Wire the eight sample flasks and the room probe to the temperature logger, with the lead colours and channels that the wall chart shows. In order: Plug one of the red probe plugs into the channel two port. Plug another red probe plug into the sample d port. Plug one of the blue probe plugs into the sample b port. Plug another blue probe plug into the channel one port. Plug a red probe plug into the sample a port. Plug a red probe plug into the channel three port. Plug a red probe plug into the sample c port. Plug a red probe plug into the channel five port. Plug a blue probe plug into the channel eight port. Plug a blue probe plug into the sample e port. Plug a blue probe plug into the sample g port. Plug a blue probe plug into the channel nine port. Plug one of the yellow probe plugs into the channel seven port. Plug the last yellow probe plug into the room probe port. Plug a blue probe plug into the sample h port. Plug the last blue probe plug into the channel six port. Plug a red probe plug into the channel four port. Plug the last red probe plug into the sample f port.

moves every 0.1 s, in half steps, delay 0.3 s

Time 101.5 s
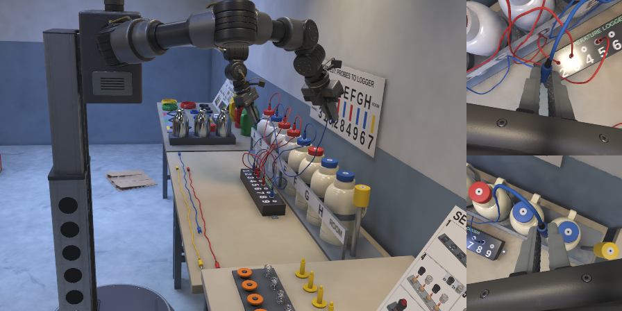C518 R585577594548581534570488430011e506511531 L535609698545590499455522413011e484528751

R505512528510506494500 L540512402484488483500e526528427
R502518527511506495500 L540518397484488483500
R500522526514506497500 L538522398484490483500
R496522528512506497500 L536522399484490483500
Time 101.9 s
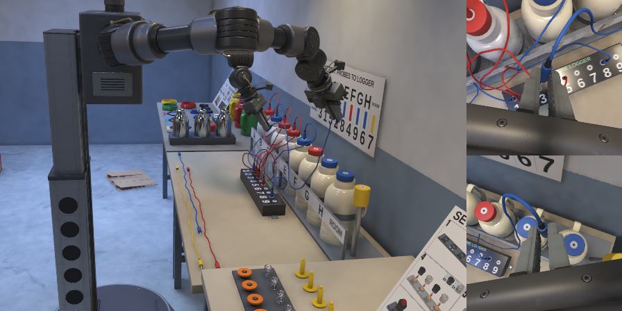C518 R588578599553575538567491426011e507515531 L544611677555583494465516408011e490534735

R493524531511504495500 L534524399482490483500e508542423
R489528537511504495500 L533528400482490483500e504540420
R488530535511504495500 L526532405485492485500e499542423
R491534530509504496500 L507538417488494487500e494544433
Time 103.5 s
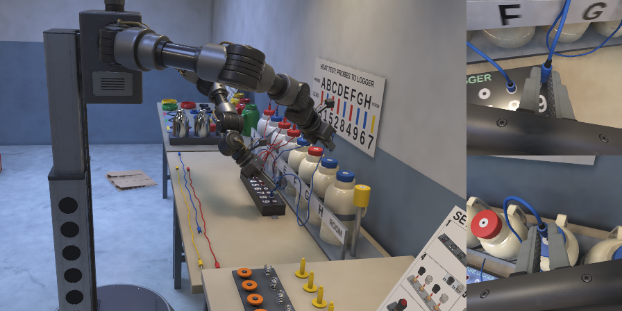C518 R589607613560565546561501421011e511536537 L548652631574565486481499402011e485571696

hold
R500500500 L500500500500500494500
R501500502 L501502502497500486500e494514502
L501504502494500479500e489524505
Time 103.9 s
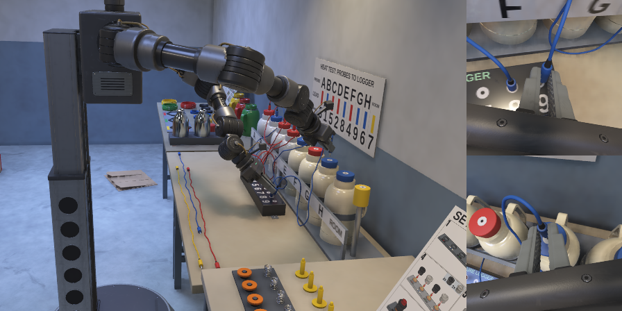C518 R589607613560565546561500421011e511536537 L548654631574565485481499402011e484571696

R501500502 L501502502494500474500e486528502
L501502502494500474500
R501502502 L500502500494500481500e488520492
R500506500 L500506500497500488500
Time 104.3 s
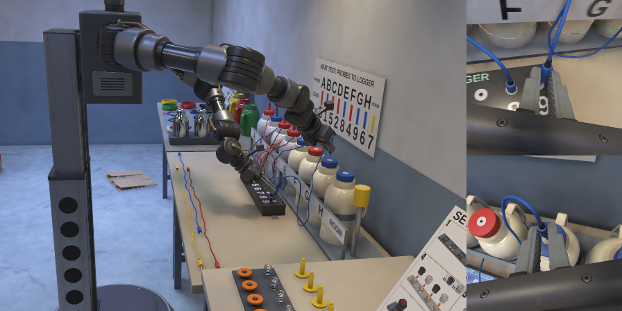C518 R589607614560565546561500421011e511536537 L548654631581556484481499402011e482575697

R498510501 L498510501e488520496
R498510501 L500510500e489518500
R500508500 L498510501e490516502
R500508500 L500508500e492514501
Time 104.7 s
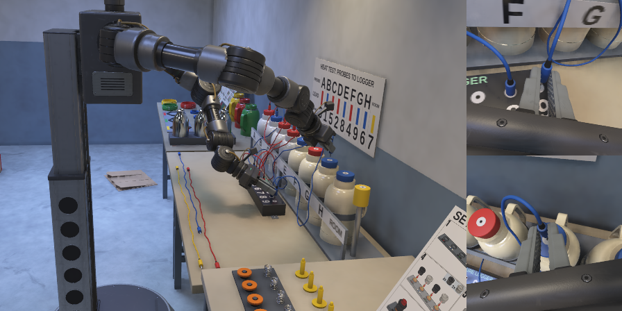C518 R589608614560565546561500421011e511537537 L548656631587546482481498402011e480579695

R500510500 L500508500e491514499
R500512500 L498512501e488516498
R500512500 L500512500e488514496
L498510501
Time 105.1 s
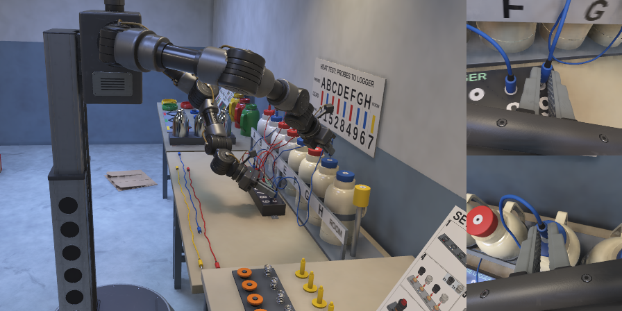C518 R589610614560565546561500421011e511538538 L549657631587546482481498402011e478582695

hold
R500508500
hold
R500508500 L500508500
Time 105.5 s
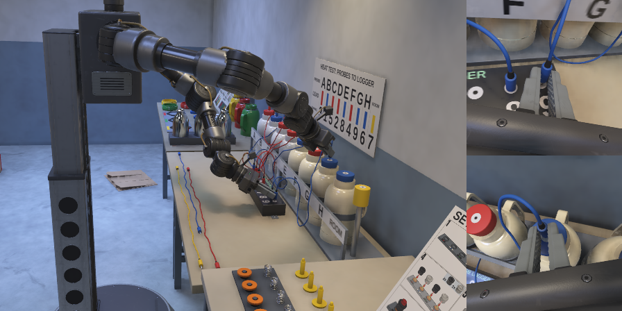C518 R589611614560565546561500421011e511539538 L548659631588545482481498402011e476584695

R500516500 L500514500
R500526500 L500518500e488516496
R502530499 L500524500e482522494
R502534499500500504500 L500530500e482524492
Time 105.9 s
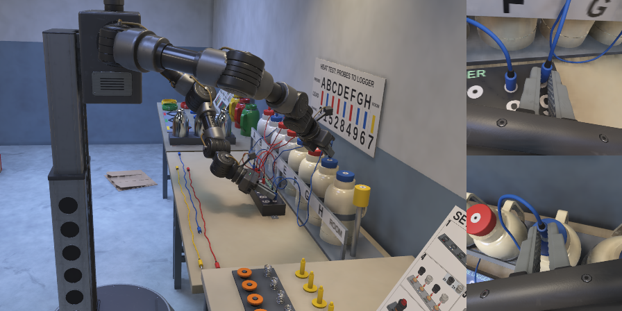C518 R589612614561565546561500420011e511540538 L548659631588545482481498402011e476585695

R502538499 L502532499e484520493
R502538499 L504530498e487516495
Le490510497
R500530500
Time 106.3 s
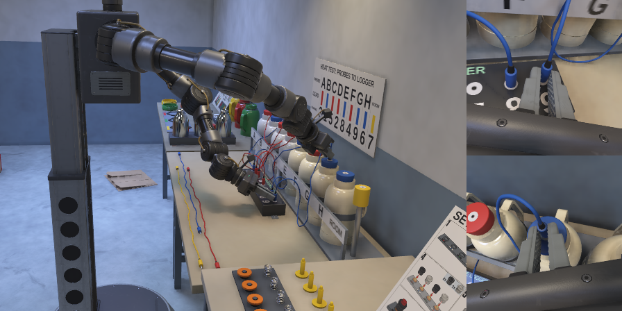C518 R589614614562563547560500420011e511542538 L548661631589543483482498402011e473588693

R500522500 L503516501
R500512500 L503508501
R500504500 L504502500
R500500500 L504498500
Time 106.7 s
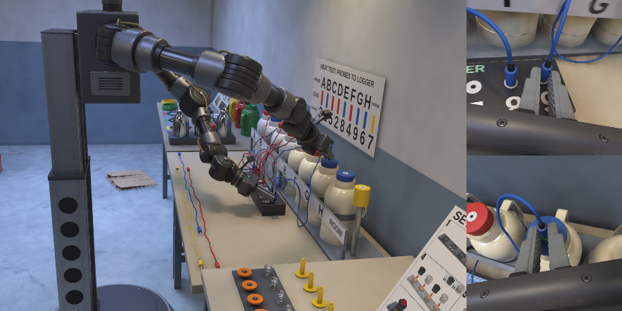C518 R589614614562563547560500420011e511542538 L548661631589543483482498402011e472589694

L504500500
L503502501
R500502500
hold
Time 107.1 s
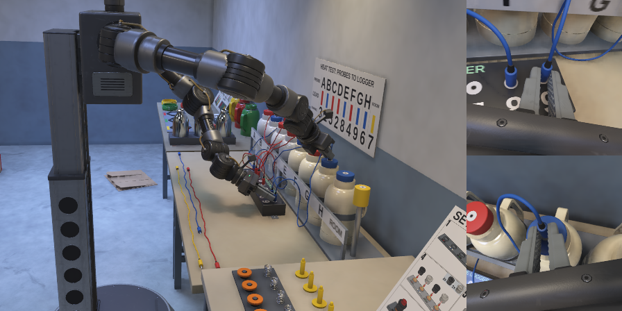C518 R589614614560565546560501420011e511541538 L548661631587546482481498402011e474588696

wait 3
R499504498
hold
hold
R499504498498500501511 L502502499500500500511
hold
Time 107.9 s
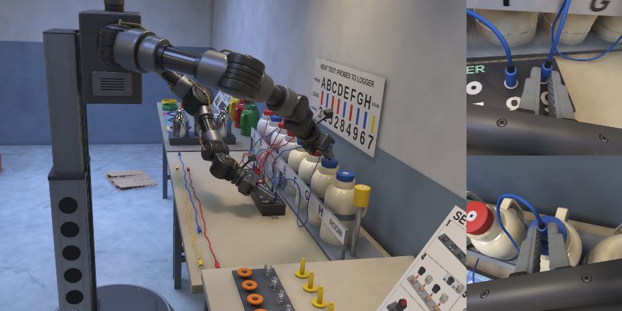C518 R589614614560565546560501420011e511541538 L548661631587546482481498402011e473588695

hold
hold
hold
hold
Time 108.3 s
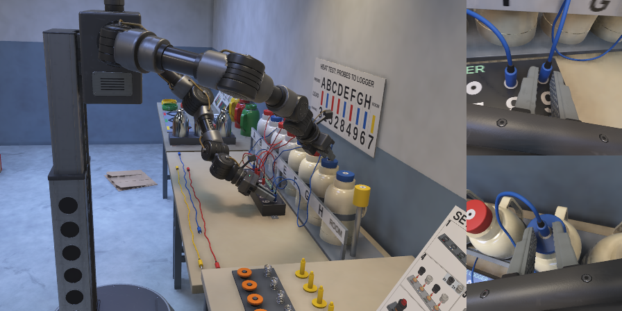C518 R589614614560565546560501420022e511541538 L548661631587545482481498402022e473588695

R497496499 L494498502
R491490495 L484492504
R481478486 L466482507
R469466478 L444468510
R462456470 L426460515
